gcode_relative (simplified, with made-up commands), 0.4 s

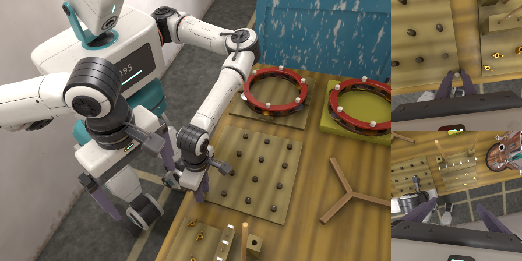R 470 -200 318, 0 0 -100, 0 -100 0, 128. L 436 -35 14, 0 0 -100, 37 -93 0, 28. Base. Camera 782 -298 820, -50 41 -76, 72 69 -11

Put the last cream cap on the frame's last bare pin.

T2 G91 G1 X0.0 Y0.0 Z0.0 A0.0 B0.0 C0.0 S0.0
